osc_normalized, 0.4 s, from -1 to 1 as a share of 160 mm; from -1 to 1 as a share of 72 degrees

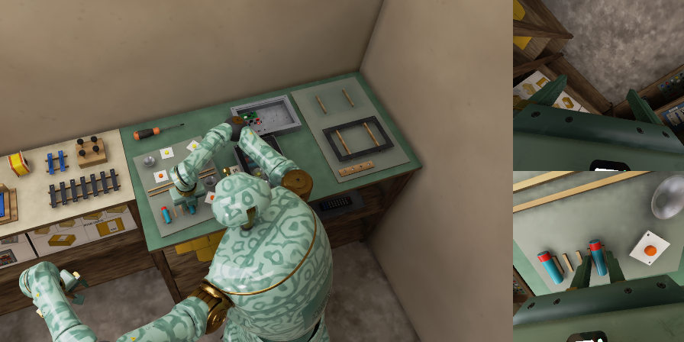R 460 -35 826, 0 0 -100, -51 -86 0, 28. L 525 440 880, -1 -1 -100, -1 100 -1, 110. Base. Camera -64 423 2138, 27 -46 -85, -82 -57 5

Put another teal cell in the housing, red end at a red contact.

[0.003, 0.001, -0.006, 0.000, 0.000, 0.000, 0.84, 0.000, 0.000, 0.000, 0.000, 0.000, 0.000, -1.00, 0.000, 0.000, 0.000]
